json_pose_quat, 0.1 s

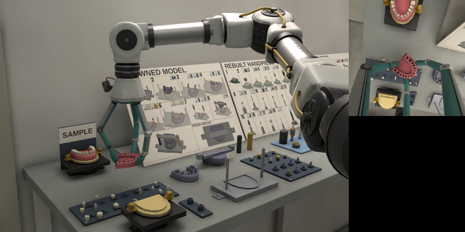R 444 -520 82, 0 0 -100, -97 -26 0, 54, tips 0 -33 198, 30 16 199, -30 16 199. Base. Camera 390 366 417, -6 -97 -25, -100 6 1
{"arm": {"position": [0.444, -0.520, 0.082], "rotation": [0.000, -0.792, 0.610, -0.001], "gripper": 0.054, "thumb": [0.000, -0.033, 0.198], "index": [0.030, 0.016, 0.199], "middle": [-0.030, 0.016, 0.199]}, "base": [0.000, 0.000, 0.000]}

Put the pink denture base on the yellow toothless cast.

{"arm": {"position": [0.424, -0.459, 0.083], "rotation": [-0.003, -0.682, 0.731, 0.002], "gripper": 0.039, "thumb": [0.000, -0.027, 0.197], "index": [0.019, 0.011, 0.197], "middle": [-0.018, 0.011, 0.197]}}
